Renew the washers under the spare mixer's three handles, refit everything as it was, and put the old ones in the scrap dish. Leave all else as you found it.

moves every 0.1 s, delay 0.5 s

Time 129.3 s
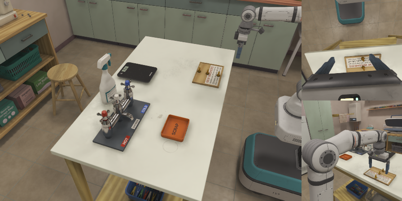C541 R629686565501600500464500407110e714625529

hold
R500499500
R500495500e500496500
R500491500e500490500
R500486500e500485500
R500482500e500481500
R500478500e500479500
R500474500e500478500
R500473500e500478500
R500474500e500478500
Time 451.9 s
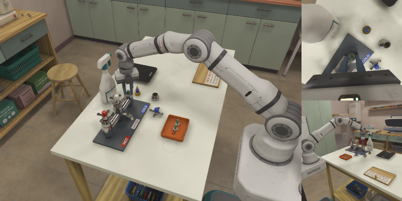C541 R469699492500600500595500532024e543608446

hold
hold
hold
hold
R500493500
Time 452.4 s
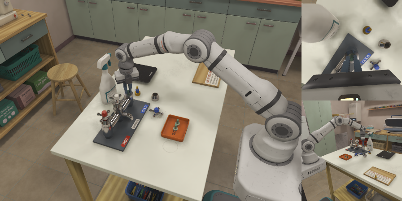C541 R469699492500600500594500533010e543608446

R501485500
R502474499500501500500
R506466495
R516468486
R526480477
R534494470500501500500
R539504466
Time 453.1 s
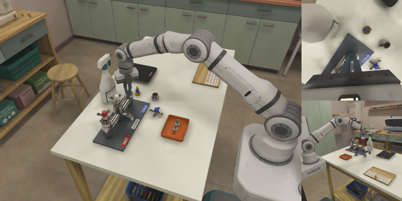C541 R469698492501600500594500533009e543607446

R540512464
R539516464499501499500
R539518465
R539518465
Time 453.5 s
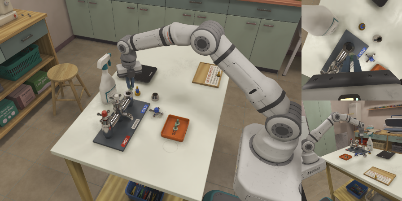C541 R475686487500600500595500532009e549596441

R539517465500501500500
R539517465
R539517466
R538517466
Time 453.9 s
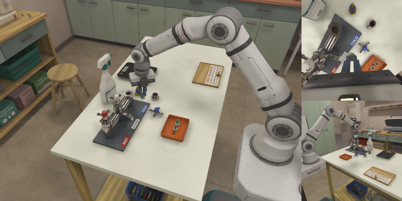C541 R491690472500600500595500531009e559583433

R535516468
R531514472500501500500
R523510480
R515506487
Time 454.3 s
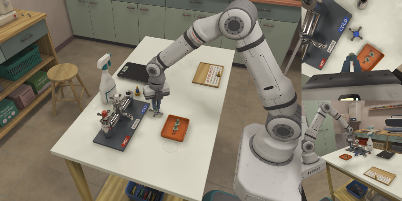C541 R507698458500600500596500530009e566575427

R507503494
hold
R500500500499500499500
hold
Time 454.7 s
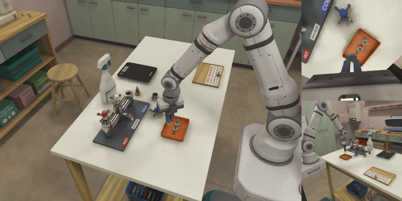C541 R521705445500600500596500529009e571571421

hold
hold
hold
R500509500
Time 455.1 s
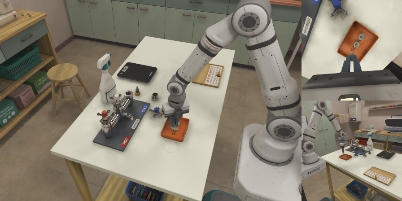C541 R525706441500600500596500529009e572570420

R500519501
R500525501
R500524500
R501519499
R501513500
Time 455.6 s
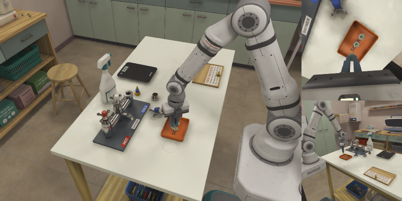C541 R525706441500600499596500529009e571570420

R500506500
hold
hold
hold
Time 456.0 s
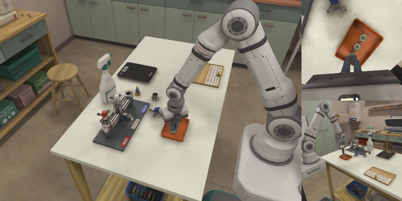C541 R525715441501600499596500529009e565575423

hold
R500500500500500500515
hold
hold
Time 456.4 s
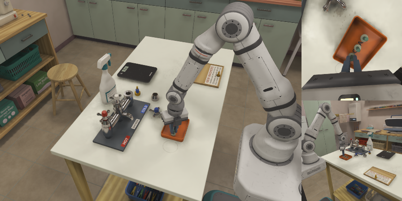C541 R525719441500600499596500529009e562577425

hold
hold
hold
R501495501
R501485501500501500500
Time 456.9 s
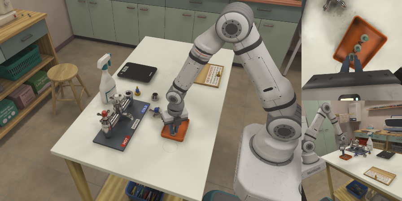C541 R525719441500600499596500529018e562577425

R505478508500504501500
R513477519500507501500
R522483532500509500500
R528492542500510499500
R530497547500510499500
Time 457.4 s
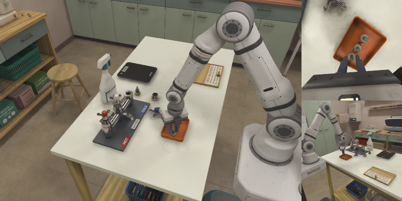C541 R525718441500600499596500529024e563577424

R531499549501510500500
R532499549501510500500
R533500549501510500500
R532500549500510499500
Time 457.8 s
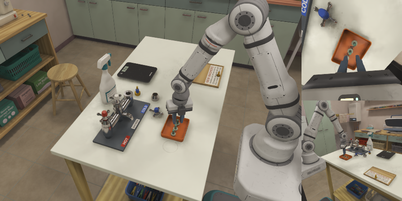C541 R531709451500600499598501519024e571571425

R532500549500510499500
R532499549501510499500
R532499549501510500500
R531500548501510500500
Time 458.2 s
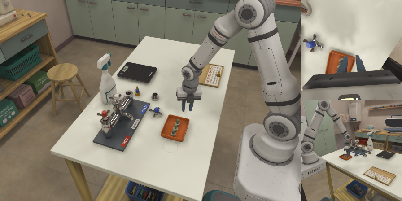C541 R545709470499600499600501504024e579571435

R531500548500509500500
R532500548500509499500
R532499549501510499500
R532499548501510499500
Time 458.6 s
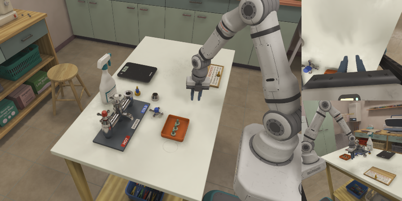C541 R558709490500600500599500490024e586573445

R531499548501510500500
R531500548501510500500
R532500548500510500500
R532499548500510500500
